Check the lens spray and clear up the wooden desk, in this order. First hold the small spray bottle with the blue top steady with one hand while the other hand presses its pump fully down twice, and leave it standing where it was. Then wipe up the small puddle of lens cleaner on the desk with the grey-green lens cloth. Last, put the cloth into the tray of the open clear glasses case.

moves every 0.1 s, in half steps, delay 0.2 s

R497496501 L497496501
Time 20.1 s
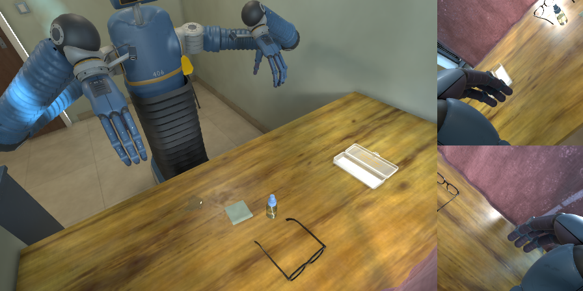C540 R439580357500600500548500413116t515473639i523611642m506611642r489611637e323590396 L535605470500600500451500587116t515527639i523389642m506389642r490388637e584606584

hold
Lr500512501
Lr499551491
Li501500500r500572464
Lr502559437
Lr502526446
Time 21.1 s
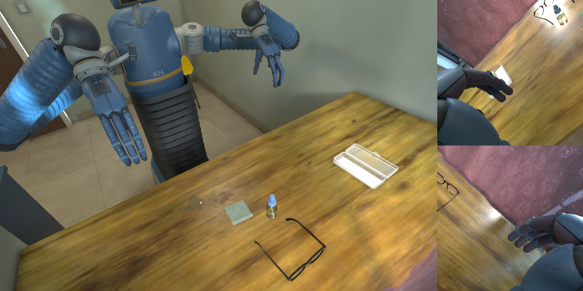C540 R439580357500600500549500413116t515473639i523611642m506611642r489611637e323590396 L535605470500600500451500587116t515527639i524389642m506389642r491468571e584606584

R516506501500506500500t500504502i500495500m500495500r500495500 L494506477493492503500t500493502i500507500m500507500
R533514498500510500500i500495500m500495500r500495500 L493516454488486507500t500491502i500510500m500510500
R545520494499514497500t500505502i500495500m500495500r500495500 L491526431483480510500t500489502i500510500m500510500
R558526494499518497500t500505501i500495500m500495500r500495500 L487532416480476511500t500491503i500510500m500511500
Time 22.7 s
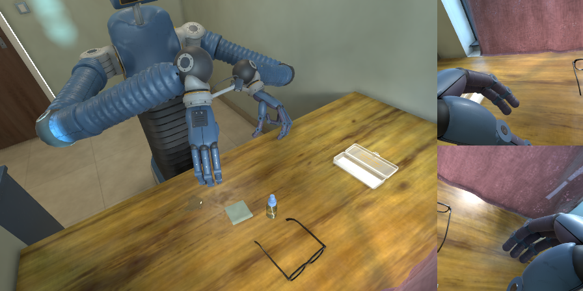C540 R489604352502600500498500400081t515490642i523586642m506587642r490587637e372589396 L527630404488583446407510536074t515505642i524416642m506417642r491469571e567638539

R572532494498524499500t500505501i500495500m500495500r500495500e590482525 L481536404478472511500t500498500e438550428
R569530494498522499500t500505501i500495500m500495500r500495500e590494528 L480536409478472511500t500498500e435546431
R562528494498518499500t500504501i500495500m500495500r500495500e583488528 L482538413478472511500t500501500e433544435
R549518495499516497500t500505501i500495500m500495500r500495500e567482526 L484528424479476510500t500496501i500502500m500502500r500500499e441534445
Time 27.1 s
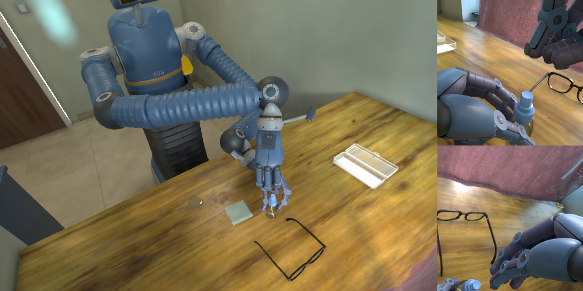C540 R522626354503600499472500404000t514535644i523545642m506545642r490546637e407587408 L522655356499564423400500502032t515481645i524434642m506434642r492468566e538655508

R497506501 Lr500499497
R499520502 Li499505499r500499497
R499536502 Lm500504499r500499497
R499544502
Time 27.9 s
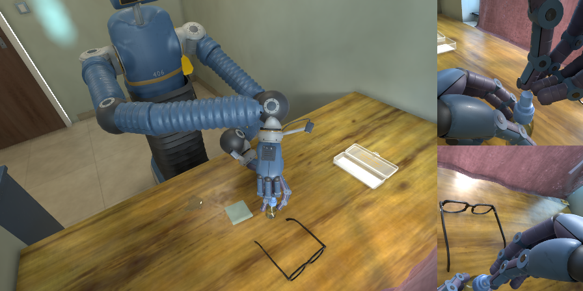C540 R523637354503600499472500404000t514535644i523545642m506545642r490546637e406592408 L521655355499564423400500502033t515481645i524434642m506434642r491465558e538655508

R497524501i499497499m500499500
R497532501t501509499i499495497m500498499
R497530501t502513499i498493497m500497499
Ri498494497
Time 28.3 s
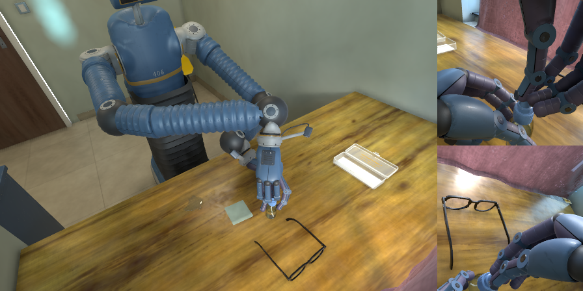C540 R523640354504600499472500404000t514535643i523544642m506544641r490546637e406594408 L521655356499564423400500502033t515481645i524434642m506434642r490465558e538655508

Rt502512499
Ri498493497m500496500r500495500
Lt501492500i499506498
R499520502 Lt501490500i499507498m500506498
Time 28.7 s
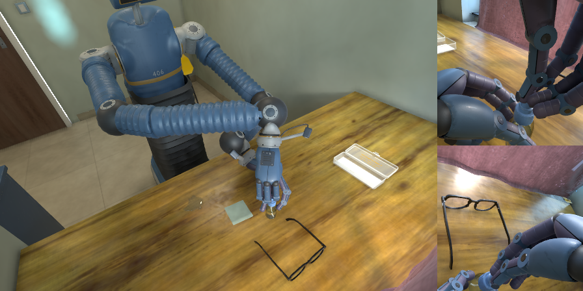C540 R522640354504600499472500404000t514536643i523544642m506544640r490545638e406594408 L521655356499564423400500502033t515481645i524434642m506434642r490465558e538655508

R499500502 Lt501489500
R499482502
R499474502e507498505
R498476503
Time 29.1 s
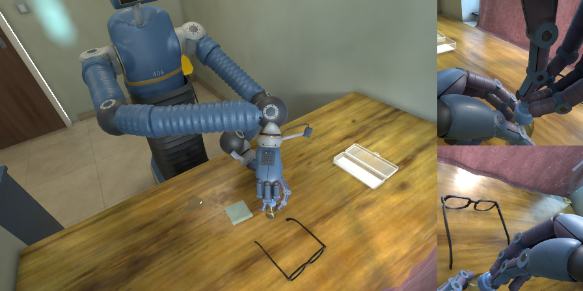C540 R523638354503600499472500404000t514536643i523544642m506544642r490541637e406593408 L521655355499564423400500502033t515482645i524435642m507434642r490465558e538655508

Rt501510499i499496497m500498498r500504500
R498492503
R497512501t501511499i499495497
R497524501t502512499i498494498
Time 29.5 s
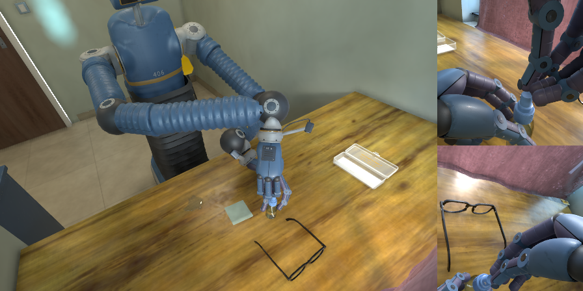C540 R523636354503600499472500404000t514537643i523545642m506545642r490544637e406592408 L522655356499564423400500502032t515481645i524434642m507434642r490465558e538655508

R497532501
R496532502 Lt500490500
R496532502 Lt500492501i499506499m500504499
R497528501 Lt501493501i499505499
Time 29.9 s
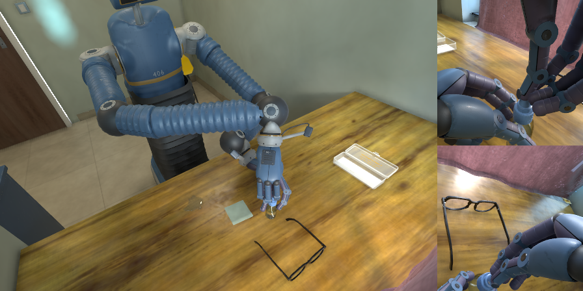C540 R523639354504600499472500404000t514537643i523545642m506545641r490545637e406594408 L521655356499564423400500502032t515481645i524434642m507434642r490465558e538655508

R500528500
R500522500
R499502502
R499480502
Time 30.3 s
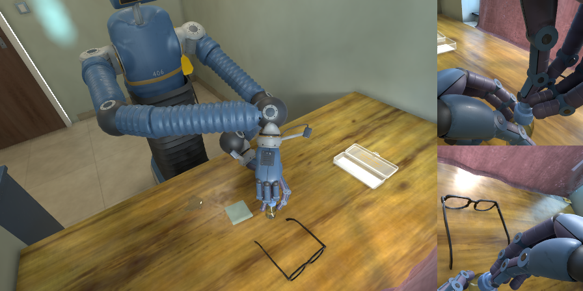C540 R522640354504600499472500404000t514538643i523545643m506545640r490545637e406594408 L521655356499564423400500502032t515481645i523434643m507434642r490465558e538655508

R499460502
R498446503t501510499 Lt501491500i500506498
R498432503 Lt500490500
R498438503 Lt500489500i499507498m499505498
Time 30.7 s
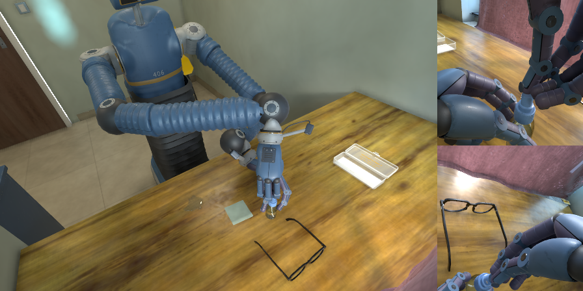C540 R523634354503600499472500404000t514538643i523545643m506545642r490545637e406591408 L522655355499564423400500502032t515482645i524434643m507434642r490465558e538655508

R498464503
Lt501493500i499506498m500504499
Lt501494500i499505498m500503499
R497498501t501505500i499496498m500498500
